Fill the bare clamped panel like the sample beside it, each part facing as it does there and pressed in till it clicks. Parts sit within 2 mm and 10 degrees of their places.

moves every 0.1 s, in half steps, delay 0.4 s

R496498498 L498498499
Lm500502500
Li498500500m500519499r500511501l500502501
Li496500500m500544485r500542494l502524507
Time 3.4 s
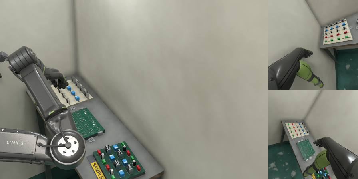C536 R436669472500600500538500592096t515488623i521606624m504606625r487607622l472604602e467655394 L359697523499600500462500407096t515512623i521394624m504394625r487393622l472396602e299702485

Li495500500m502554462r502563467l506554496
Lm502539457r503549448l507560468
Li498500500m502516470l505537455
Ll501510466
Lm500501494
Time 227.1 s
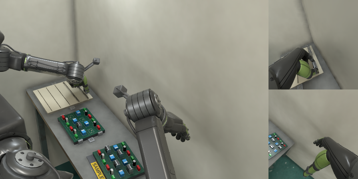C536 R530656405500600500573500568096t515488623i521606624m504606625r487607622l472604602e526642321 L456716550532593520551500414009t515470624i515437625m506456565r491459557l479460552e381657506

L501498460498592499500
L503496465498580499500
L502498471500568500500e487474502
L501498473500560500500e497470505
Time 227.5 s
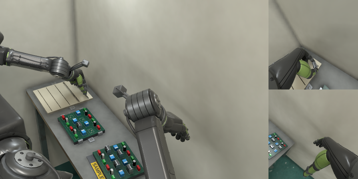C536 R530656405500600500573500568096t515488623i521606624m504606625r487607622l472604602e526642321 L456713542537593499497500400009t515470624i515437625m506455563r490458556l478458551e366651507

L501496478499556497500
L501498478501552498500
L503498477500550500500
L504498475500552500500e514528499
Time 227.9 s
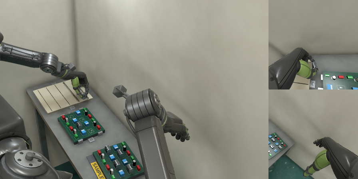C536 R530656405500600500573500568096t515488623i521606624m504606625r487607622l472604602e526642321 L457713534530593479443500418009t515470624i515437625m506455563r490458556l478458551e358645506

L504496471500562500500e519550494
L503498465500572500500e534550496
L503498461501580498500
L505496457501588498500
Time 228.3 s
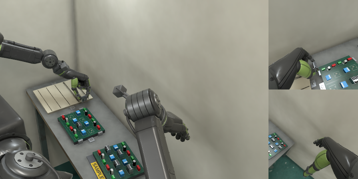C536 R530656405500600500573500568096t515488623i521606624m504606625r487607622l472604602e526642321 L457713529521593469417500445009t515470624i515437625m506455563r490458556l478458551e359642507

L507496454500594500500
L508496452500596500500
L507500454500592500500e608504492
L503508456502584501500e601498488
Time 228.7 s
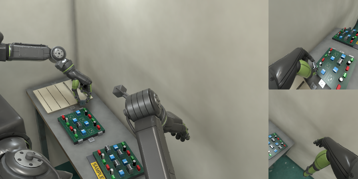C536 R530656405500600500573500568096t515488623i521606624m504606625r487607622l472604602e526642321 L457713522501593463400500496009t515470624i515437625m506455563r490458556l478458551e366652507

L501516464502568501500
L499526477502546501500
L498526487502526501500
L497518494
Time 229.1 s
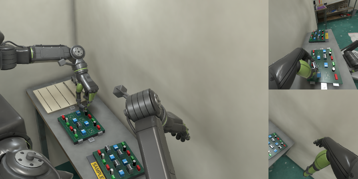C536 R530656405500600500573500568096t515488623i521606624m504606625r487607622l472604602e526642321 L458714512478593470421500561009t515470624i515437625m506455563r490458556l478458551e387655506

L496508498500502500500
hold
hold
L498502499
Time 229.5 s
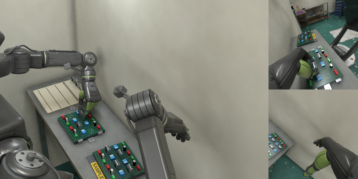C536 R530656405500600500573500568096t515488623i521606624m504606625r487607622l472604602e526642321 L458719508469593479443499582009t515470624i515437625m506455563r490458556l478458551e400656503

L501506498
L499506497
L498504499
L496500498
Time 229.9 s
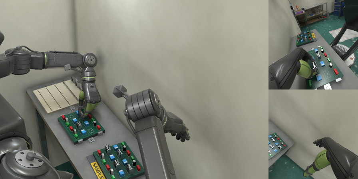C536 R530656405500600500573500568096t515488623i521606624m504606625r487607622l472604602e526642321 L458720508469593479443500582009t515470624i515437625m506455563r490458556l478458551e401657503

L497498496
L499498497
L502498501
L499498502
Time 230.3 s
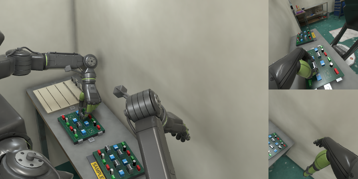C536 R530656405500600500573500568096t515488623i521606624m504606625r487607622l472604602e526642321 L458722508469593479443499582009t515470624i515437625m506455563r490458556l478458551e402657502

L495498502
L494500499
L496500498
L498500499
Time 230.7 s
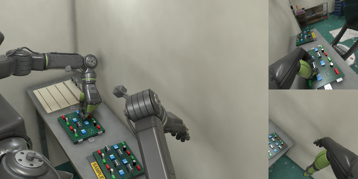C536 R530656405500600500573500568096t515488623i521606624m504606625r487607622l472604602e526642321 L459722508469593479443499582009t515470624i515437625m506455563r490458556l478458551e402658502

hold
hold
L496506498t503479493i504521492
L495516497t504467486i506532485m500500501r500500501l500501501
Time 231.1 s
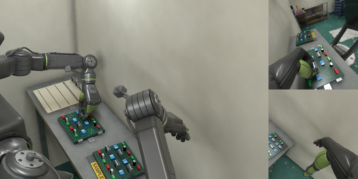C536 R530656405500600500573500568096t515488623i521606624m504606625r487607622l472604602e526642321 L458722508469593479443500582009t515470624i515437625m506455563r490458556l478458551e402658502

L495520497t504463483i507536482r500499500
L493524496t504463482i507536481
L493524496l501499499
L493522496m500500499
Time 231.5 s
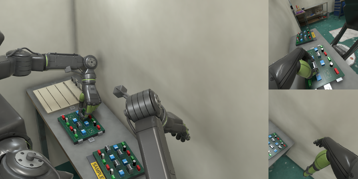C536 R530656405500600500573500568096t515488623i521606624m504606625r487607622l472604602e526642321 L458723508469593479443500582009t516470624i516437625m506455563r490458556l478458551e402658502

L494512499
L496504500
L496498500
L497492501
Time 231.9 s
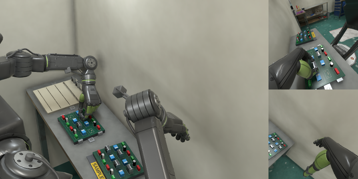C536 R530656404500600500573500568096t515488623i521606624m504606625r487607622l472604602e526642321 L458723507470593479443500582009t516470624i515438625m506455563r490457556l478458551e403659501

hold
hold
Lt503471489i505528488
Lt501490497i502510497
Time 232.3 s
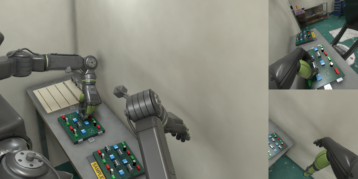C536 R530657405500600500573500568096t515488623i521606624m504606625r487607622l472604602e526642321 L458723507469593479443500582009t516470624i515438625m506455562r490457556l478458551e403658502

Lt500501500i500499500
Lt500503500i499497500
Lt500504500i499497500
hold
hold
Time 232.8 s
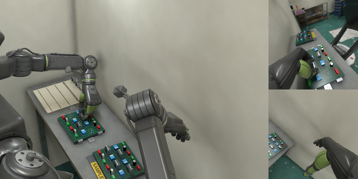C536 R530656405500600500573500568096t515488623i521606624m504606625r487607622l472604602e526642321 L458723508469593479443500582009t515470624i516437625m506455562r490457556l478458551e402658502

Lm500501505r500500503l500501501
Li500499500m500502507r500502506l501502505
L496492498m500501508r500501504l500502504
L496486500r500502505l500502506
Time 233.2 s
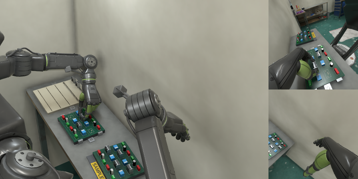C536 R530656405500600500573500568096t515488623i521606624m504606625r487607622l472604602e526642321 L458722508469593479443499582015t515474624i515433625m506455562r490457556l478458551e402658502

L495478509501494498500m500499504l500501504
L492472519502486496500m500500502r500502503l501500504
L485478544506466494500m500500502r500500502e454484518
L478488570509448491500t500497501i500502500m500500502r500500502l500500501e435486520
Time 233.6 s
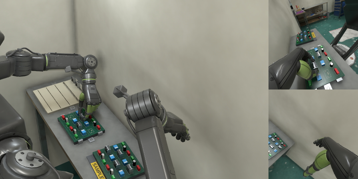C536 R530656405500600500573500568096t515488623i521606624m504606625r487607622l472604602e526642321 L458722508469593479443499582015t515475624i515432626m506457569r490458561l479460555e402658502

L472494591513432489500t500492499i501510498m500500501r500500501l500500499e418488517
L469498604516422488500t500498500i500502500r500500501l500501500
L468498610518416492500
L470498611519414494500l500500501
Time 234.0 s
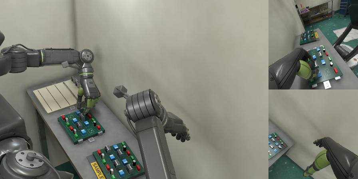C536 R530656405500600500573500568096t515488623i521606624m504606625r487607622l472604602e526642321 L457717513474594478433499574016t515475624i515432626m506457573r490460565l479461559e396655505

L471498609522414498500
L472500608522416501500
L476500600520422504500e482478504
L481500590518430505500e502476505
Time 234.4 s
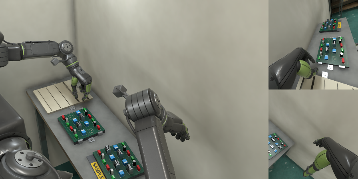C536 R530656405500600500573500568096t515488623i521606624m504606625r487607622l472604602e526642321 L452717535493598479404499526010t515471624i515436625m507457574r490460566l479461559e377653507

L487504566513448505500
L492508541509468505500
L496508520505484503500
L497504505
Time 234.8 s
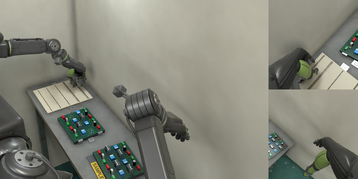C536 R530656405500600500573500568096t515488623i521606624m504606625r487607622l472604602e526642321 L446717559502600493406499465012t515472624i515435626m507457574r490460566l479461560e368650508

L498502499502498501500
hold
hold
hold
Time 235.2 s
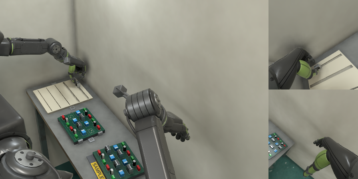C536 R530656405500600500573500568096t515488623i521606624m504606625r487607622l472604602e526642321 L444718570500600500419500441012t515472624i515435626m507457574r490460566l479461560e370648508

hold
hold
L499496497
L498496495
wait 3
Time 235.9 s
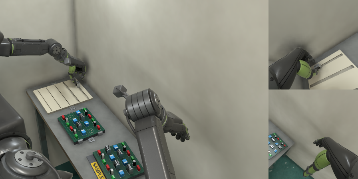C536 R530656405500600500573500568096t515488623i521606624m504606625r487607622l472604602e526642321 L444719570500600500420500440012t515472624i515435626m507457574r490460566l479461560e370648508

L498506499500502500500
L498516499500506500500
L498516499
L501512498
L499506497
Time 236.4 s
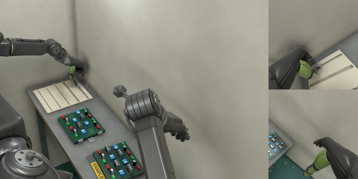C536 R530656405500600500573500568096t515488623i521606624m504606625r487607622l472604602e526642321 L444719569500600500420500440012t515472624i515435626m507457574r490460566l479461560e370648508

L499502497t500495500i501505500
L499498497500498500500
L499498497500496500500t500495500i501506500
Lt500496500i500505500
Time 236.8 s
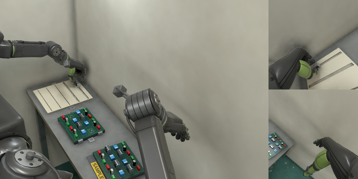C536 R530656405500600500573500568096t515488623i521606624m504606625r487607622l472604602e526642321 L443722570500600500418500442012t515472624i515435626m507457574r490460566l479461560e371650508

L498500499t500498499i500503499
Lt501492497i501509496m500500499r500500498l500500498
L499500497t501485495i502514494m500500497r500500497l501500497
Lt501483494i502516494
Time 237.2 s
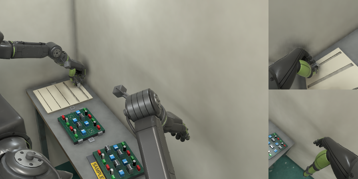C536 R530656405500600500573500568096t515488623i521606624m504606625r487607622l472604602e526642321 L443723570500600500419500441005t515468624i516439626m507457574r490460566l479461560e371650508

Lt501484495m500500497r500500497l501499497
Lm500500497r500500497
Lm500500497r500500497l500500498
Lm500500497r500500497l500500498
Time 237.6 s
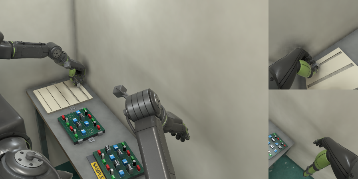C536 R530656405500600500573500568096t515488623i521606624m504606625r487607622l472604602e526642321 L443723570500600500419500441003t515467624i516441625m507457573r490460564l479461558e372650508

L499492497
L499486497m500500497r500499497l500499498
L499472493
L500462484m500500497l500499498
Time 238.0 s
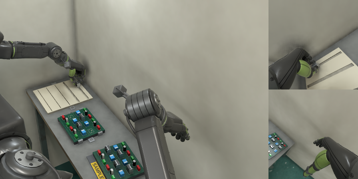C536 R530656405500600500573500568096t515488623i521606624m504606625r487607622l472604602e526642321 L443723570500600500419500441003t515467624i516441625m507457569r490460561l479460555e372650508

L500466462m500499498r499499499
L500474436
L500486411
L501494396m500499499r500499499l500499499
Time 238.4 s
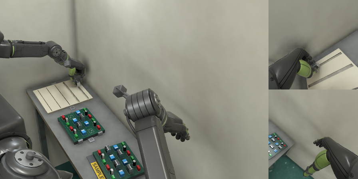C536 R530656405500600500573500568096t515488623i521606624m504606625r487607622l472604602e526642321 L444721569500600500419500441003t515467624i516441625m507456566r491459558l479459553e370649508

L504498386e467490494
L504498382e470492493
L504498382e479500493
L502500386
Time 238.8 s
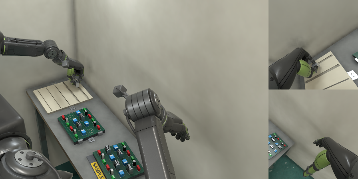C536 R530656405500600500573500568096t515488623i521606624m504606625r487607622l472604602e526642321 L444715557500600501419500441004t515467624i516441625m507455564r490458557l478459552e361645507

L504502395
L502506411
L503512436
L501518460
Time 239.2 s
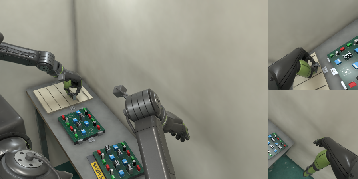C536 R530656405500600500573500568096t515488623i521606624m504606625r487607622l472604602e526642321 L445716532500600501419500441004t515467624i516441625m507455563r490458556l478458551e354643506

L500514479
L499508493
hold
hold
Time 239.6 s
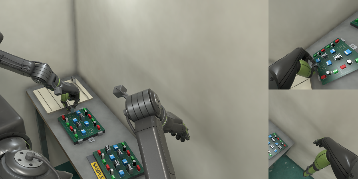C536 R530656405500600500573500568096t515488623i521606624m504606625r487607622l472604602e526642321 L446717513500600500419500441004t515467624i516441625m507455563r490458556l478458551e353646505

hold
L498502499
L498506499
L498506499
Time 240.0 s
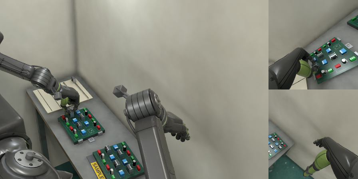C536 R530656405500600500573500568096t515488623i521606624m504606625r487607622l472604602e526642321 L446720511500600500419500441004t515467624i516441625m507455563r490458556l478458551e354647505

L498502499
L499500497
L501498498
L500498500
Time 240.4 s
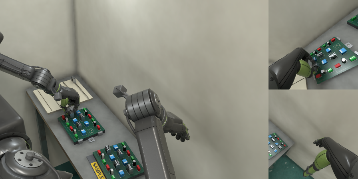C536 R530656405500600500573500568096t515488623i521606624m504606625r487607622l472604602e526642321 L446721511500600500419500441004t515467624i516441625m507455563r490458556l478458551e354648505

L496498503
L496498500
L497498496
hold
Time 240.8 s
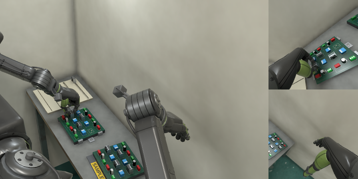C536 R530656405500600500573500568096t515488623i521606624m504606625r487607622l472604602e526642321 L446721511499600500419500441004t515467624i516441625m507455563r490458556l478458551e354648505

L501500498
hold
L498500499
hold
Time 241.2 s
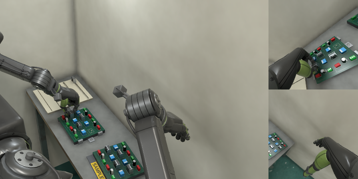C536 R530656405500600500573500568096t515488623i521606624m504606625r487607622l472604602e526642321 L446721511500600500419500441004t515467624i516441625m507455563r490458556l478458551e354648505

hold
L498508499t502480493i503518493
L498518499t504469486i506529485m500501501l500501501
L498524499t505464482i507533481
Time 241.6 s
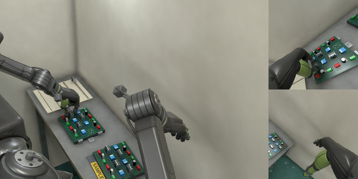C536 R530656405500600500573500568096t515488623i521606624m504606625r487607622l472604602e526642321 L446722511500600500419500441004t515467624i516441625m507455563r490458556l478458551e354648505

L498528499
L496528498i507533481m500500499l501500500
L496526498r500499500
L496516498
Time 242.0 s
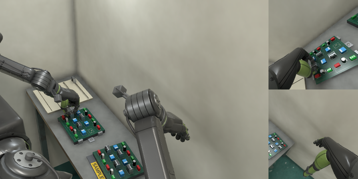C536 R530656404500600500573500568096t515488623i521606624m504606625r487607622l472604602e526642321 L446723511500600501419500441003t515467624i516442624m507455563r490458556l478458551e354649504

L496506498
L498500499
L498494499
hold
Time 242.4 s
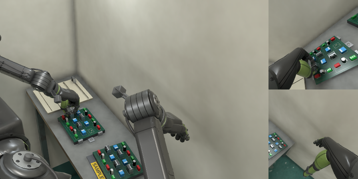C536 R530656404500600500573500568096t515488623i521606624m504606625r487607622l472604602e526642321 L446723511501600501419501441003t515467623i516443624m507455563r490457556l478459551e355649504

hold
hold
L499494497
Lt503472488i505526487
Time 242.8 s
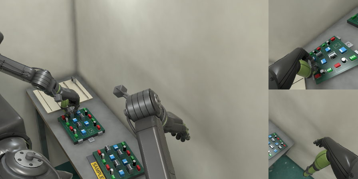C536 R530656405500600500573500568096t515488623i521606624m504606625r487607622l472604602e526642321 L446722511499600500419499441003t515467624i516443624m507455563r490457556l478459551e354649505

Lt501490497i502509497
Lt500501500i500499500
Lt500503500i499497500
Lt500503500
L498498499
hold
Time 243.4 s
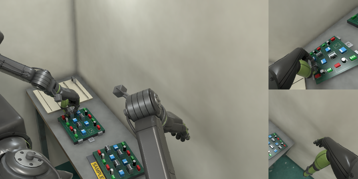C536 R530656405500600500573500568096t515488623i521606624m504606625r487607622l472604602e526642321 L446722511500600500419500441004t515468624i516442625m507455563r490457556l478459551e354649504

L498494499t500501500m500500501r500501501l500500501
L498488499i500498500m500501505r500502503
L497478501500498500500m500501504r500502503l500501502e501488503
L497472505500496500500m499501507r500503504l501503503e498484504
L496478520496486498500i499499500r500501505l500501503e496486503
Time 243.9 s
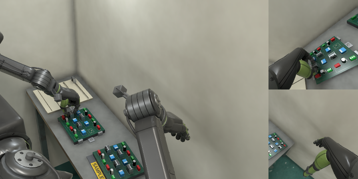C536 R530656405500600500573500568096t515488623i521606624m504606625r487607622l472604602e526642321 L446722511500600500419500441008t515471624i516439625m507455563r490457556l478459551e354649504

L493488539496474495500t500505501i499493501m500500505l500500502e498498499
L488494569493456492500m500499503r500499503l500500502e498500499
L485500592490440488500m500500502r500500502
L484500607490432485500m500500502r500500502l500500502
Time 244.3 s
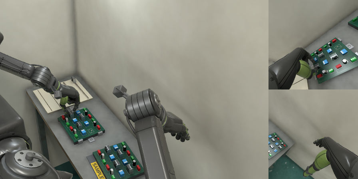C536 R530656405500600500573500568096t515488623i521606624m504606625r487607622l472604602e526642321 L446718511500600500420500440009t515471624i516437625m507457568r490460560l478460554e354646505

L482500610492428485500
L481498612496426482500l501500502
L482498610499424481500
L482498610500424482500e541512508
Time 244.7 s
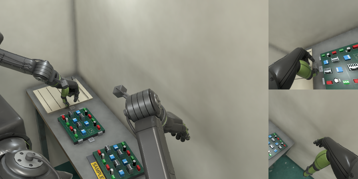C536 R530656405500600500573500568096t515488623i521606624m504606625r487607622l472604602e526642321 L444717525507600495442500418017t514476625i515431626m506457573r490460564l478461557e353646505

L483500609502426483500l500500501
L485498601504432484500
L488502586508440486500
L491504563507454490500
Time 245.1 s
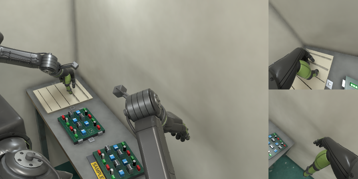C536 R530656405500600500573500568096t515488623i521606624m504606625r487607622l472604602e526642321 L440717550522598498494500400018t514476625i515430626m507457574r490460566l479461559e357649505

L495508538506472494500
L497506519504486497500
L498504504
hold
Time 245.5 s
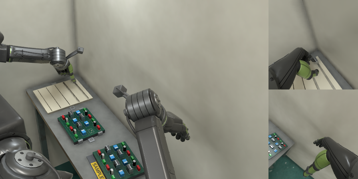C536 R530656405500600500573500568096t515488623i521606624m504606625r487607622l472604602e526642321 L437717573531594514544499410018t514476625i515430626m507457574r490460566l479461560e368653507

hold
hold
L500506500
L498514499502500501500
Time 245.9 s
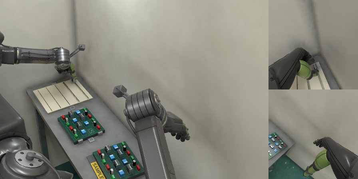C536 R530656405500600500573500568096t515488623i521606624m504606625r487607622l472604602e526642321 L436719579531593521556499417018t514476625i515430626m507457574r490460566l479461560e374655507

L499516497
L499512497
L499506497
L498502499t500493500i500507500
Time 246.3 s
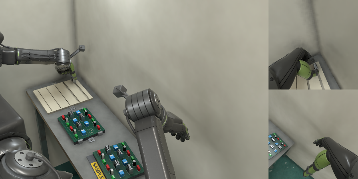C536 R530656405500600500573500568096t515488623i521606624m504606625r487607622l472604602e526642321 L436720579531593521556500417018t514476625i515430626m507457574r490460566l479461560e374655507

L498500499500498500500
L498498499500496500500t501493500i501507500
Lt501498499
L499498497t501492497i501509497m500500499r500500499l500500499
